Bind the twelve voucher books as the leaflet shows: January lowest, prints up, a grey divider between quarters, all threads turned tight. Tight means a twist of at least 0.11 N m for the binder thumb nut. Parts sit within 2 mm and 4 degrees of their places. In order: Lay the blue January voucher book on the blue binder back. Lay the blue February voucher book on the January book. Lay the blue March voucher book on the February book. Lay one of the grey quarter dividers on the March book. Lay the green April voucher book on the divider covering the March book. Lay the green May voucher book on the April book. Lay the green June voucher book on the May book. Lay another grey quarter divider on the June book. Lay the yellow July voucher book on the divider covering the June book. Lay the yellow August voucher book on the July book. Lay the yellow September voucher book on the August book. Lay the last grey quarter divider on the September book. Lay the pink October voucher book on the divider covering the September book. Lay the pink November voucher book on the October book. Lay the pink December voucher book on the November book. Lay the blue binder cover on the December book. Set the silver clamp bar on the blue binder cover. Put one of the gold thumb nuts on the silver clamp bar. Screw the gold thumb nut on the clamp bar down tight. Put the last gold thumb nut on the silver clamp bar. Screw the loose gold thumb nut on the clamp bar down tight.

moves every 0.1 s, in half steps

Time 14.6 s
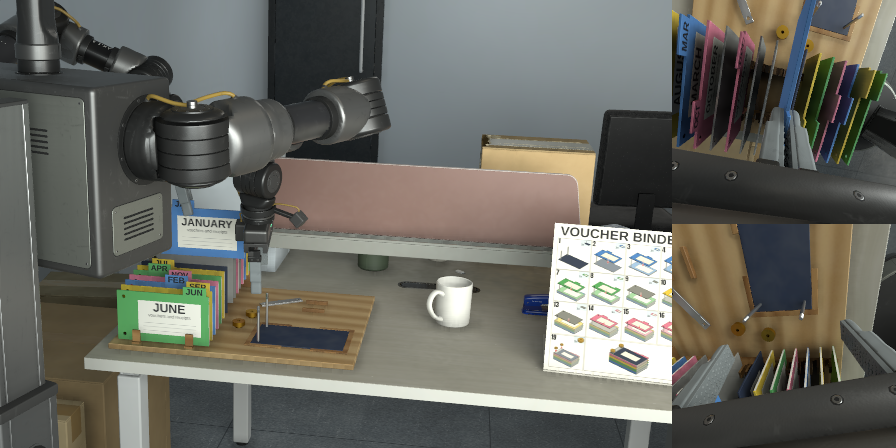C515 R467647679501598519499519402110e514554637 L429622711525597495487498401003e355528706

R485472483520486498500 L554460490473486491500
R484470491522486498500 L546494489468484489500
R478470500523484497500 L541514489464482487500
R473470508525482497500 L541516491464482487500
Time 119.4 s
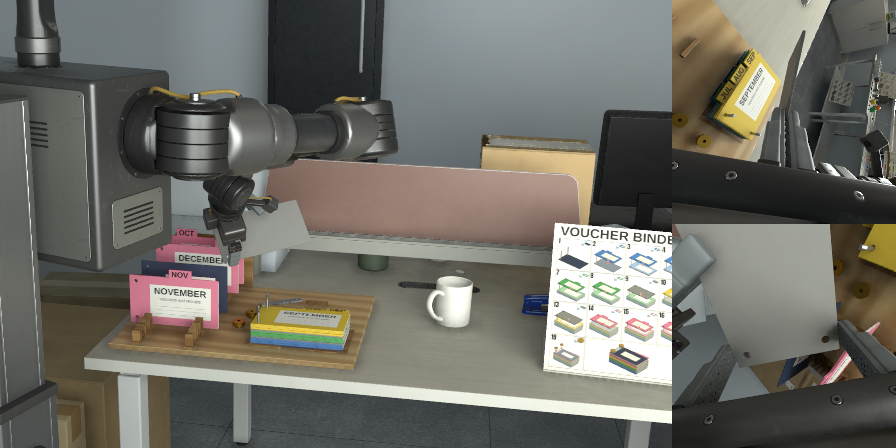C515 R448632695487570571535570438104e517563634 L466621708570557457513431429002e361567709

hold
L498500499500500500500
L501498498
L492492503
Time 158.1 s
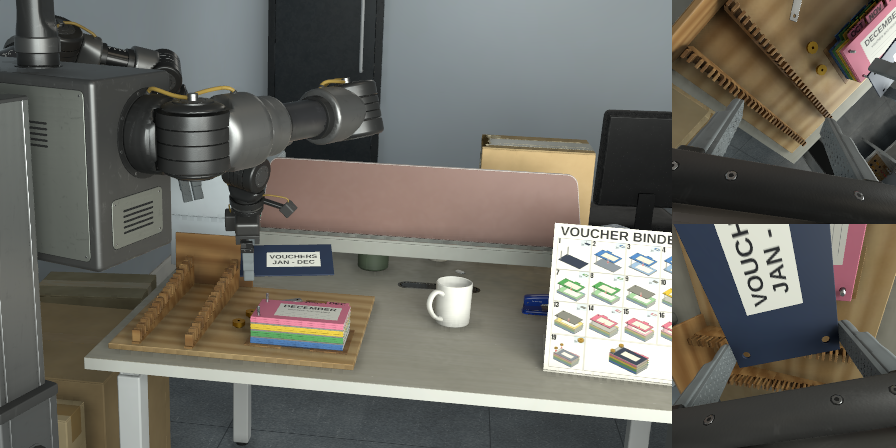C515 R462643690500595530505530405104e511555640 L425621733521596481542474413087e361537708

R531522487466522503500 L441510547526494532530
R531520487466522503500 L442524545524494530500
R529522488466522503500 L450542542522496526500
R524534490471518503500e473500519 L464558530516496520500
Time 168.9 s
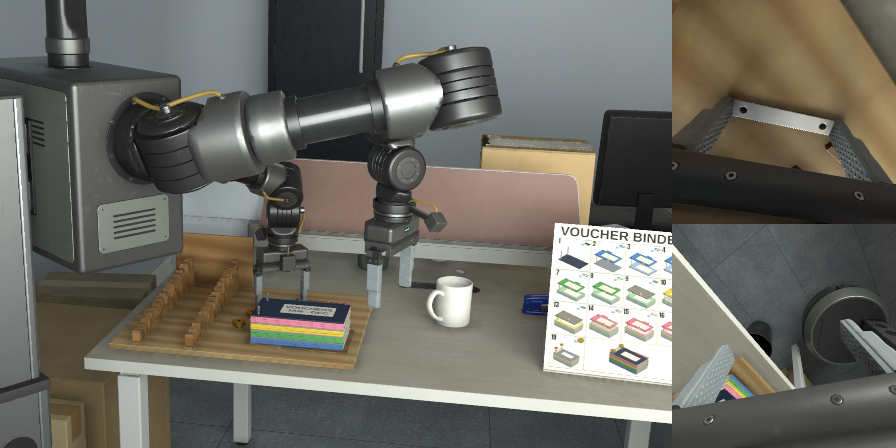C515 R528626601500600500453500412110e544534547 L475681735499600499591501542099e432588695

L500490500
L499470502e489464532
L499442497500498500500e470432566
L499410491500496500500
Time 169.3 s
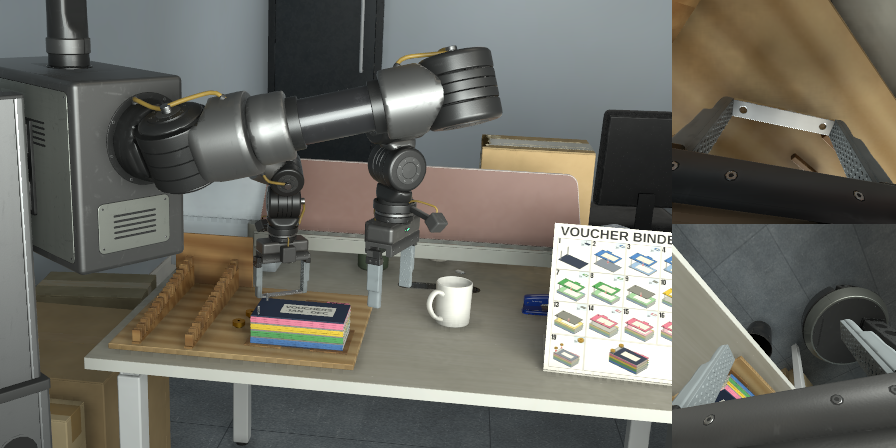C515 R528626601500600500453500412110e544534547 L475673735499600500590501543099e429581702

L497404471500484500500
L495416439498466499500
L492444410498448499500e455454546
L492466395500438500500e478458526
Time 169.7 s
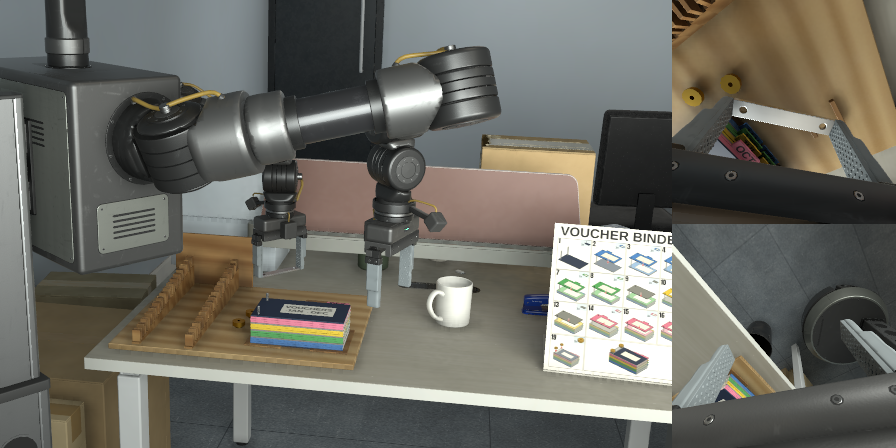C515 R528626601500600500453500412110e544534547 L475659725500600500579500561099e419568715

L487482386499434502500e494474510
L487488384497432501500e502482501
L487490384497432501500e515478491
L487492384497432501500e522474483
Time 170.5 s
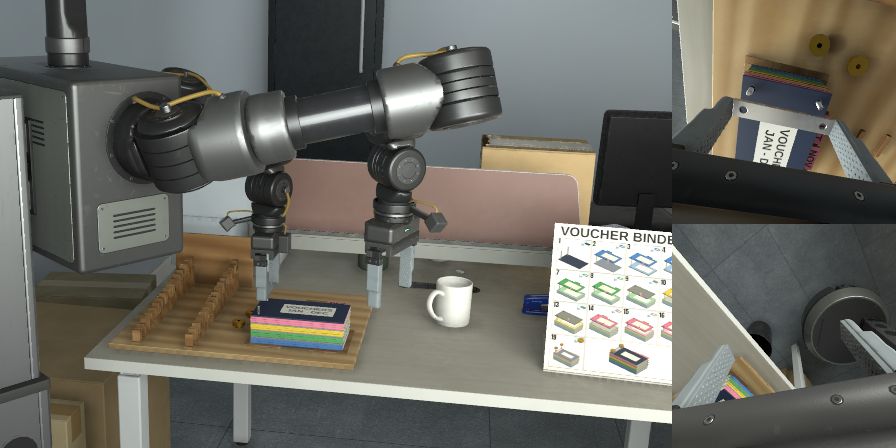C515 R528626601500600500453500412110e544534547 L471657687500600500514500599099e423562713

hold
hold
hold
hold
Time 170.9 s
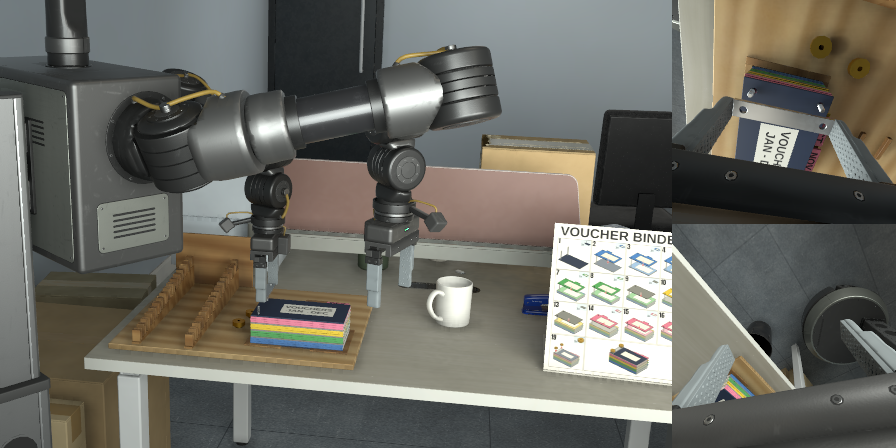C515 R528626601500600500453500412110e544534547 L471657687500600500514500599099e423562712

hold
hold
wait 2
L490512502
L485524505501498498500
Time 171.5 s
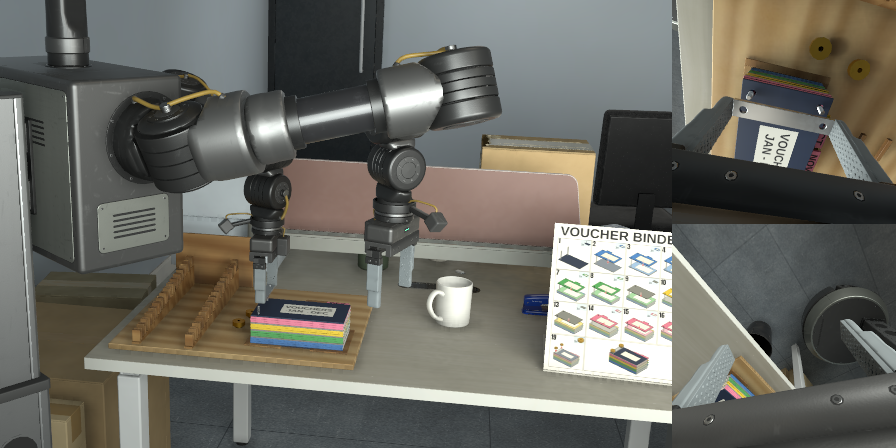C515 R528626601500600500453500412110e544534547 L470659687500600500514500599099e422563713

L486520503
hold
L500500500
hold
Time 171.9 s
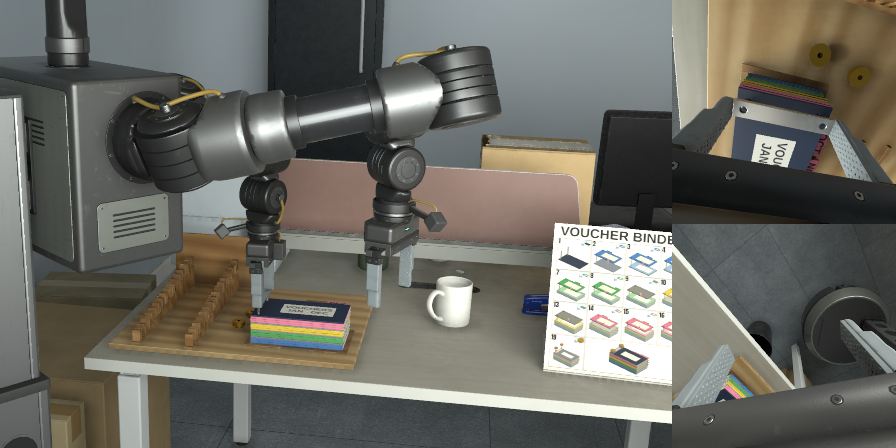C515 R528626601500600500453500412110e544534547 L469661687501600500513500599099e421564714

hold
L500506500
L500512500
L498516499
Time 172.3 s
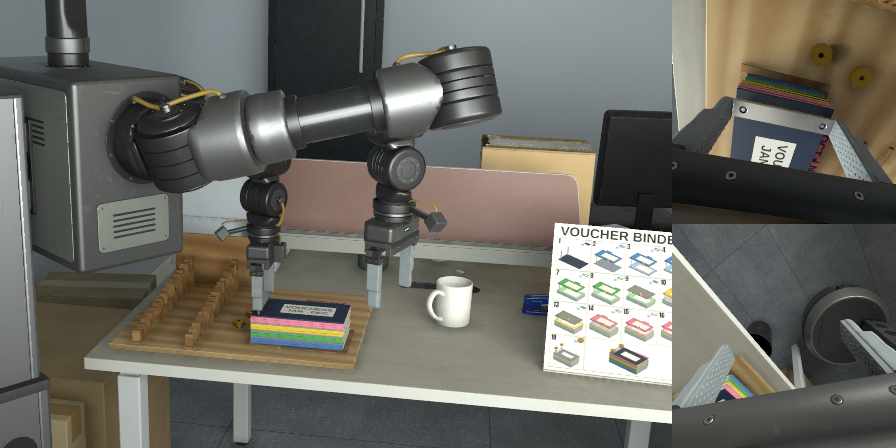C515 R528626601500600500453500412110e544534547 L469662687500600500513500599099e421565713

L501516498
L500516500
L500514500
hold
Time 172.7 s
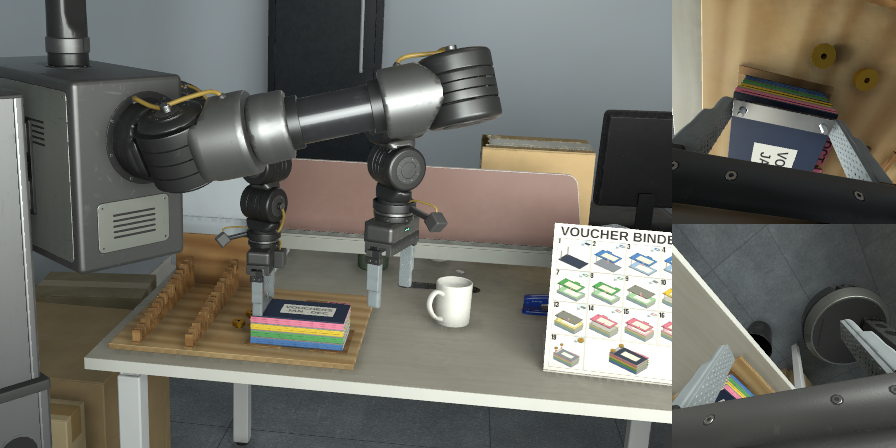C515 R528626601500600500453500412110e544534547 L469665687500600500513500599099e421568713

hold
hold
L500502500500500500511
hold
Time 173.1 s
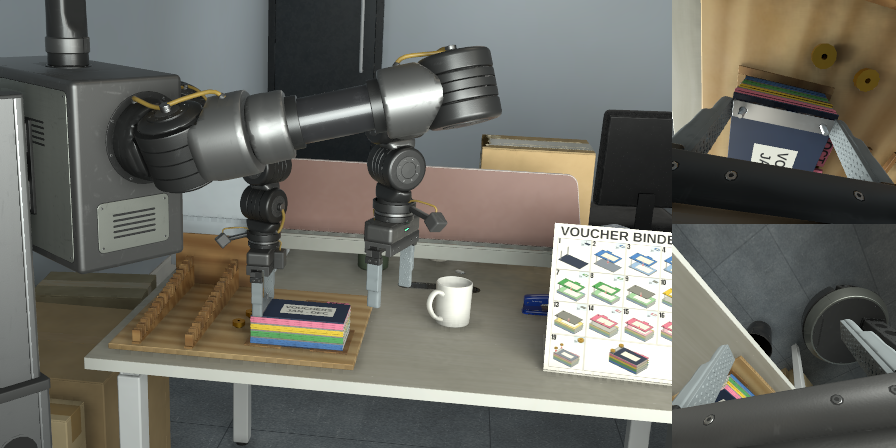C515 R528626601500600500453500412110e544534547 L469665687500600500513500599107e421568713

hold
hold
L500490500
L500470500
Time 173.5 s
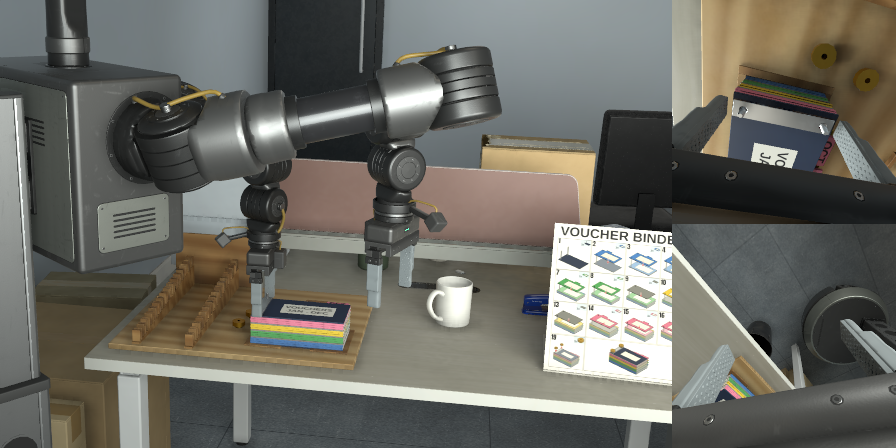C515 R528626601500600500453500412110e544534547 L469664687500600500513500599110e421568713

L491448507500500500460
L473432519499500502460
L454444533500500500460
L438486546500500500460e438480544
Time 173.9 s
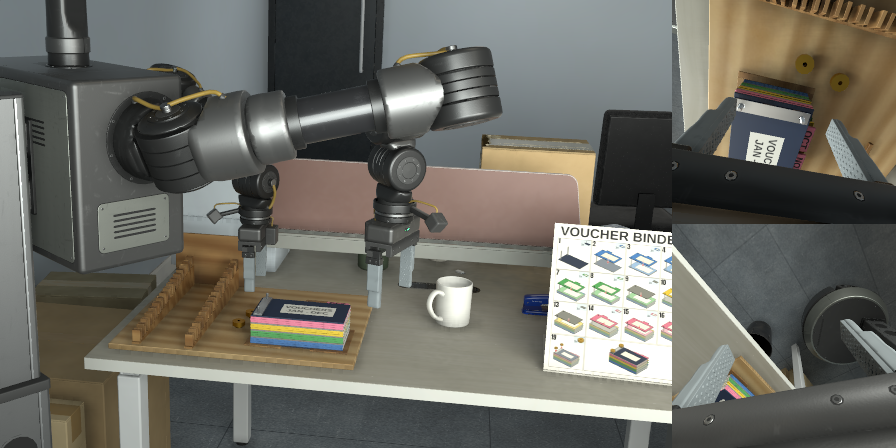C515 R528626600500600500453500412110e544534547 L463653692500600500513500599086e416560718

L439532542500500500460
L459562531499500502463
L479570515
L493562506
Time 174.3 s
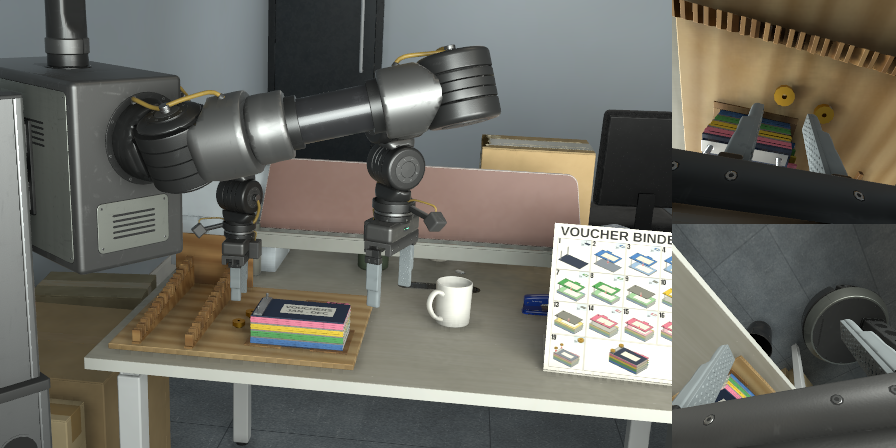C515 R528626601500600500453500412110e544534547 L455665697499600499513501599042e408566723

L498540499
hold
L498504499
hold
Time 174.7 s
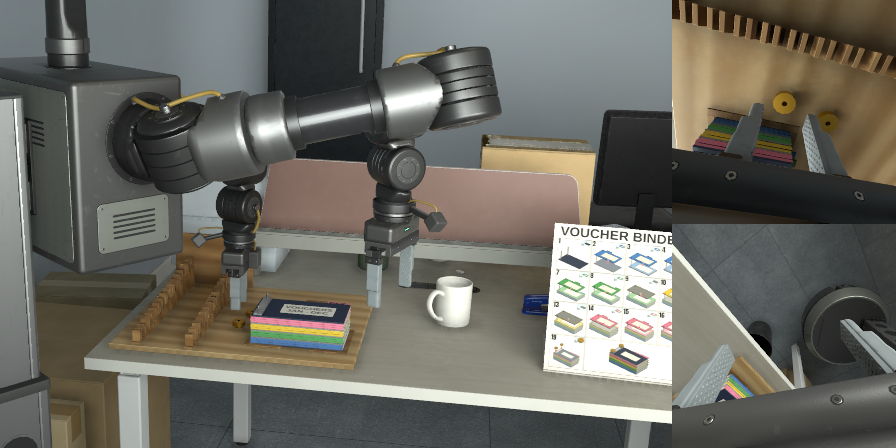C515 R528626601500600500453500412110e544534547 L455669697500600500513501599042e408570722

L500500500
L500502500
L500514500
L500528500
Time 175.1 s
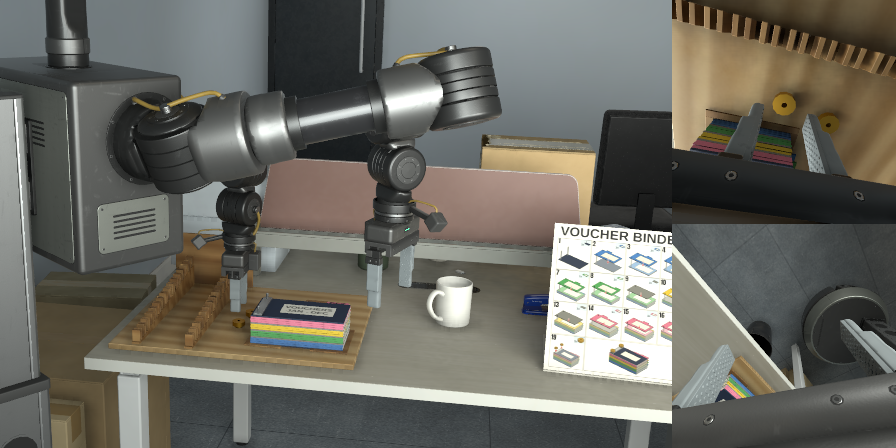C515 R528626601500600500453500412110e544534547 L455670697500600500513500599042e408570722

L500540500
L500546500501500498500
L500538500
L500526500e504510495
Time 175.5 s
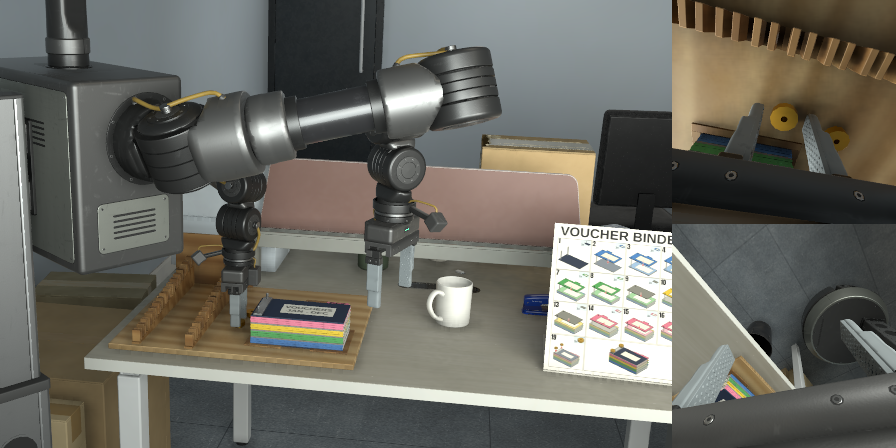C515 R528626601500600500453500412110e544534547 L455679697500600500513500599042e409576720

L500512500e506502496
L500504500
hold
hold
L500500500500500500477
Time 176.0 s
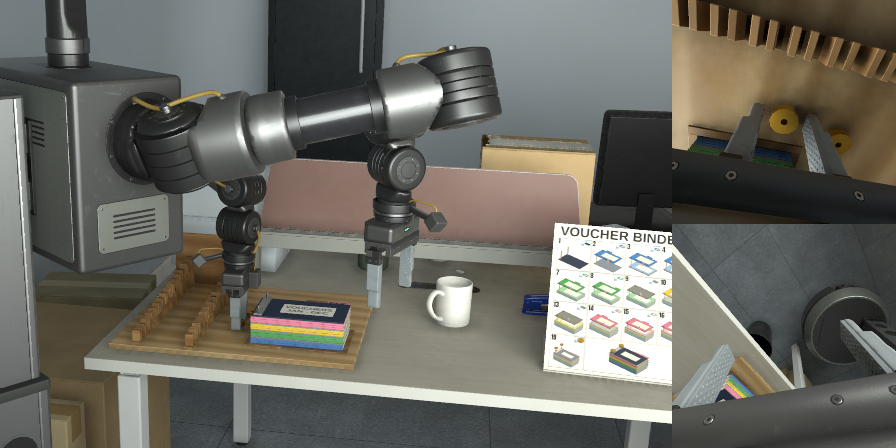C515 R528626601500600500453500412110e544534547 L455680697500600500513500599042e410576720

hold
hold
hold
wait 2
L500496500
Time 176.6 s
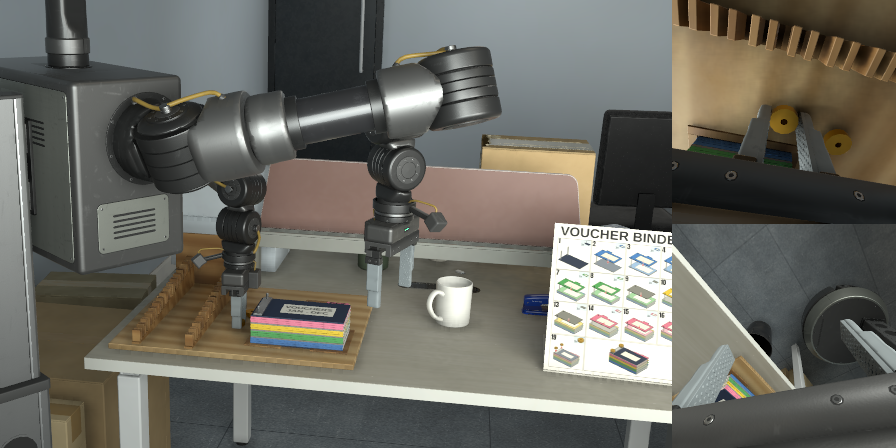C515 R528626601500600500453500412110e544534547 L455680697500600500513500599027e410577720

L500482500
L500464500500498500500
L504436502500492500500
L512416503500482500500
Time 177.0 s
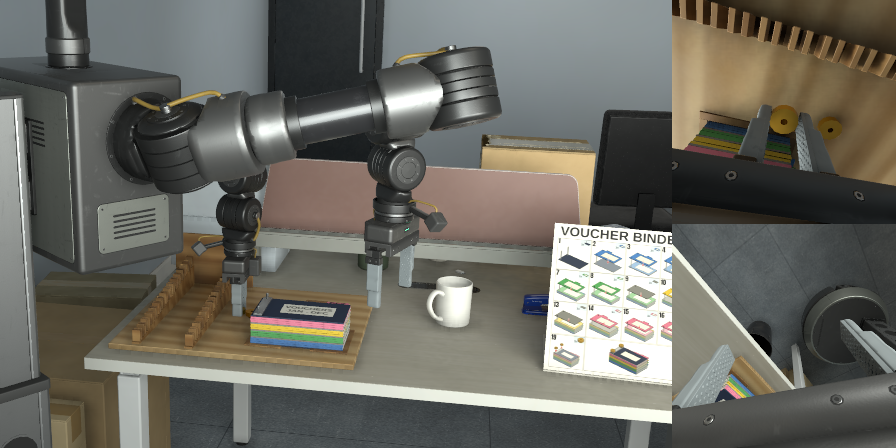C515 R528626601500600500453500412110e544534547 L456671697501600500510500600027e409572721

L535414504500458500500
L556428506499434502500
L570444508499418502500e548474472
L570458508499418502500
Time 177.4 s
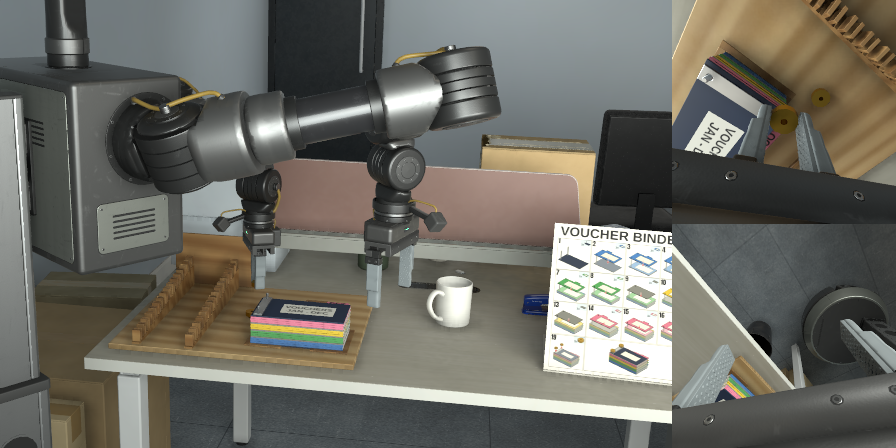C515 R528626601500600500453500412110e544534547 L467657699500600500464500593027e414565719

L552482504500436500500
L532504502500460500500
L512510503501482498500
L504504502501494498500
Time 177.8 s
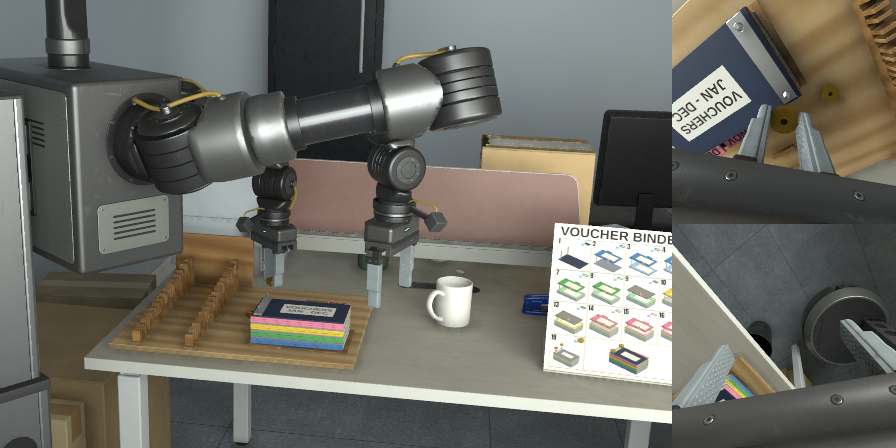C515 R528626601500600500453500412110e544534547 L473657699500600499442500581027e419566715

hold
hold
hold
L492506492
L486514488
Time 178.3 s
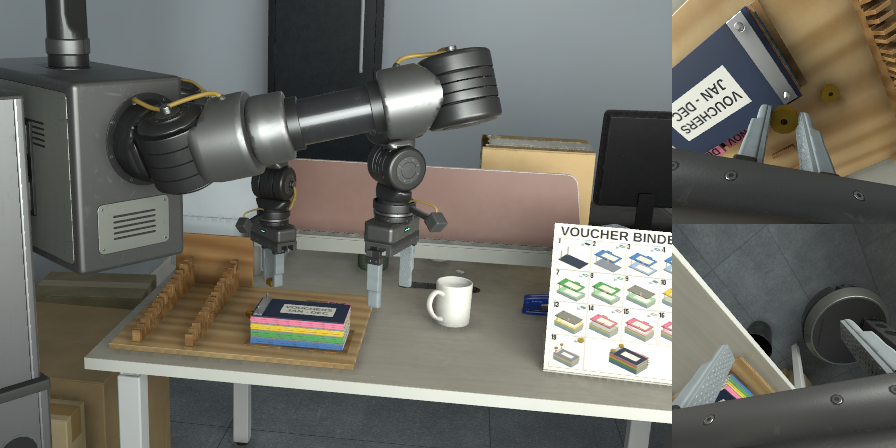C515 R528626601500600500453500412110e544534547 L473657699500600500442500581027e419566715

L485520489
L490520494
L494518498
L498514499500508500500
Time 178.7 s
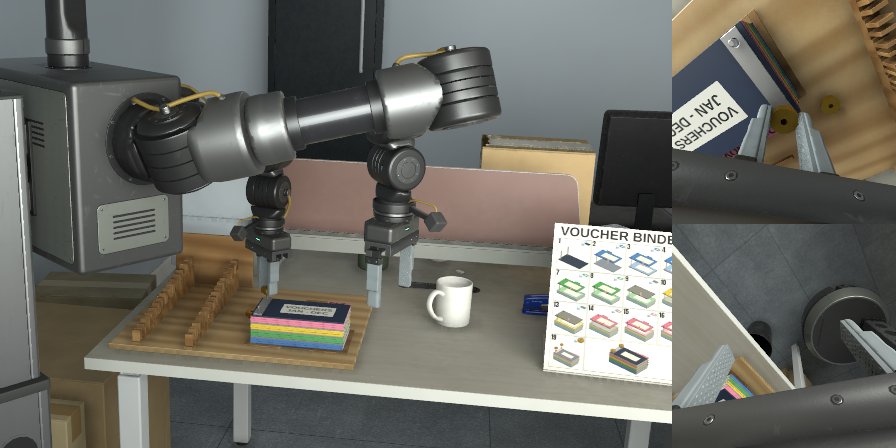C515 R528626601500600500453500412110e544534547 L470661697500600500442500581027e418569716

L500508500500546500500
L501502498500586500500e513478495
L501502498500610500500
L501502498500616500500
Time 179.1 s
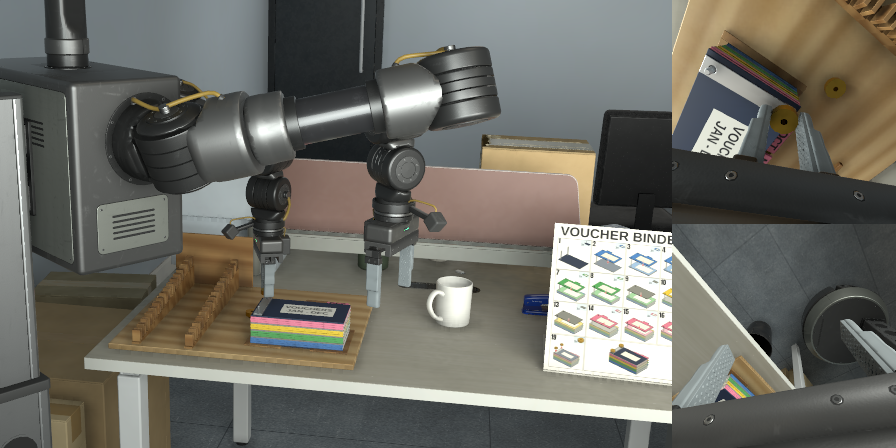C515 R528626601500600500453500412110e544534547 L470662697500600500488500599027e419566715

L501502498500616500500
L501502498500616500500e512472492
L501502498500616500500
L501502498500616500500
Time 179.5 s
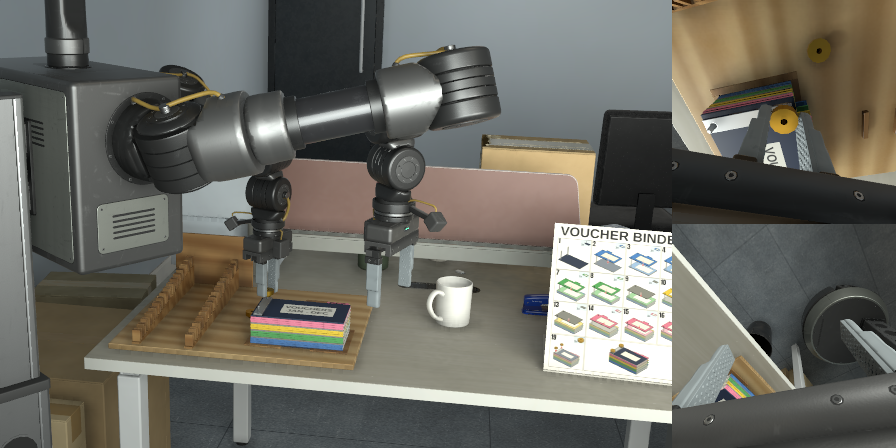C515 R528626601500600500453500412110e544534547 L470662697500600500563500578027e421560714

L501502498500618500500e515470489
L501502498500616500500
L501502498500616500500
L501502498500616500500e507488494
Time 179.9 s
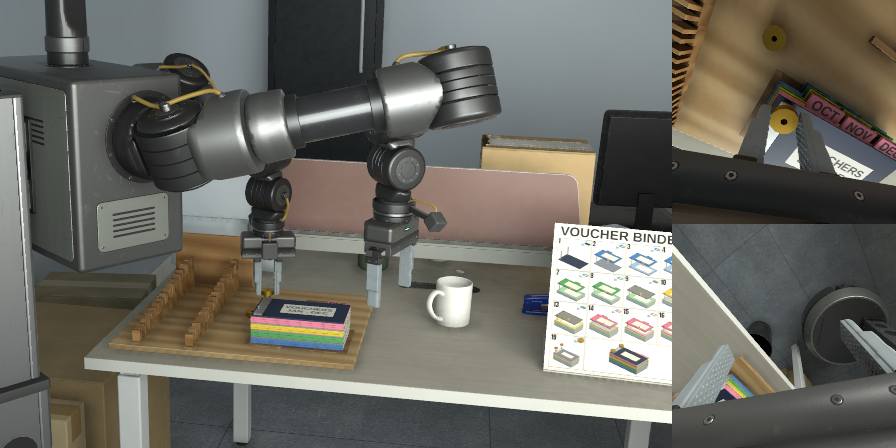C515 R528626601500600500453500412110e544534547 L470662697500600500600500507027e424555712

L501502498498616499500e499500502
L501502498498616499500e497506501
L500502500500616500500e499502502
L500502500500616500500e499504502
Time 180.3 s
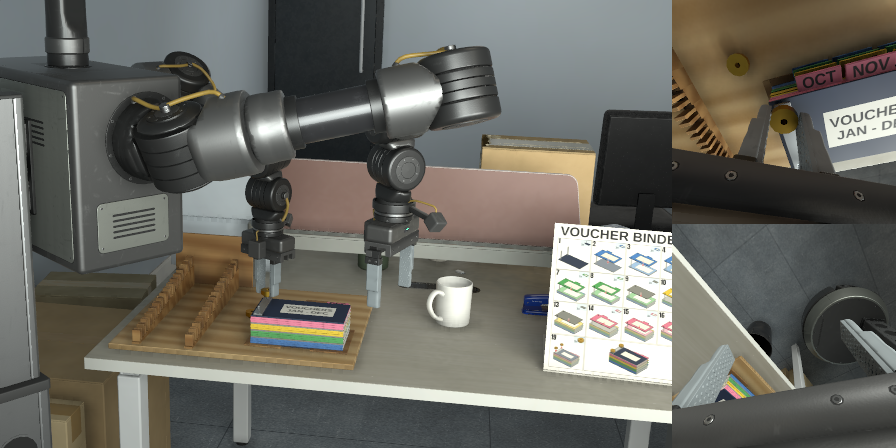C515 R528626601500600500453500412110e544534547 L470662697500600500574500433027e424554712

L500502500500618500500
L500502500500616500500e499502502
L500502500500616500500
L500502500498616499500e497504501
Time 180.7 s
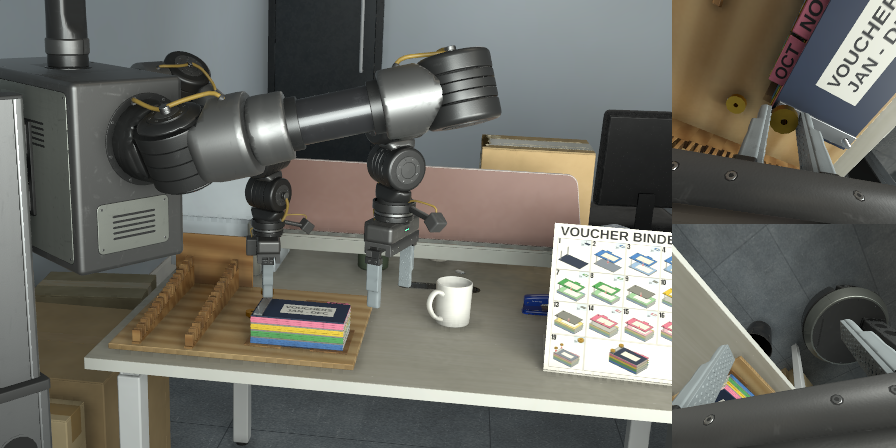C515 R528626601500600500453500412110e544534547 L470662697500600500512500401027e424554711

L500502500500616500500e499502502
L500502500500616500500e500504500
L500502500500616500500e500504500
L500502500500616500500e498506504
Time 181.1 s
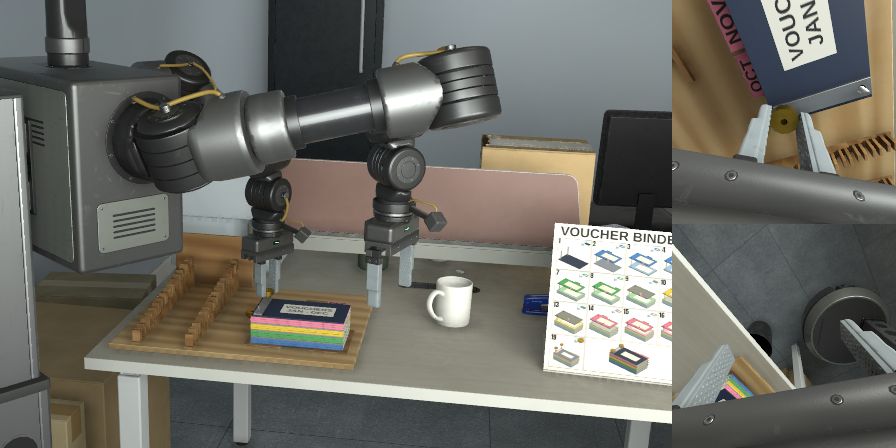C515 R528626601500600500453500412110e544534547 L470662697500600500428500430027e424554712

L500502500499616502500
L500502500500616500500e508490490
L500502500500616500500
L500502500500608500500
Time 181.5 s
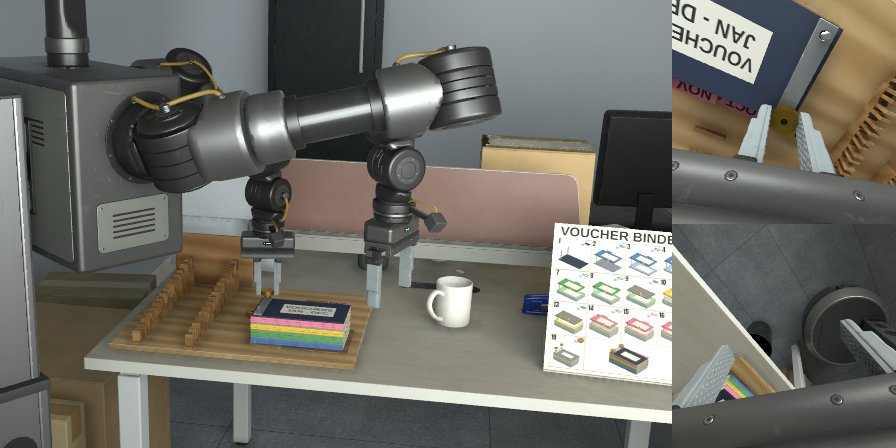C515 R528626601500600500453500412110e544534547 L470662697500600500400500504027e425552710

L500502500500572500500
hold
hold
hold
L500500500500500500500
